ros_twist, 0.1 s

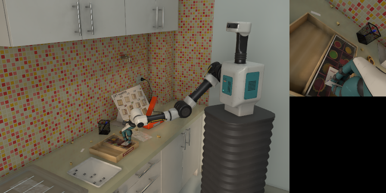R 582 -361 56, -7 16 -99, 47 -87 -17, 0, tips 15 40 124, 24 51 125, 6 54 125, -10 41 59, -22 40 54. Base. Camera 1025 1153 860, -34 -89 -29, -93 36 -2

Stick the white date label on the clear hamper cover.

twist: {linear: {x: 0.000, y: 0.002, z: -0.024}, angular: {x: 0.05, y: -0.03, z: -0.02}}
gripper: {position: 0.000}
thumb: {thumb_x: 0.000, thumb_y: 0.000, thumb_z: 0.000}
index: {index_x: 0.000, index_y: 0.000, index_z: 0.000}
middle: {middle_x: 0.000, middle_y: 0.000, middle_z: 0.000}
ring: {ring_x: 0.000, ring_y: 0.000, ring_z: 0.000}
little: {little_x: 0.000, little_y: 0.000, little_z: 0.000}
cmd_vel: {linear: {x: 0.000, y: 0.000}, angular: {z: 0.00}}
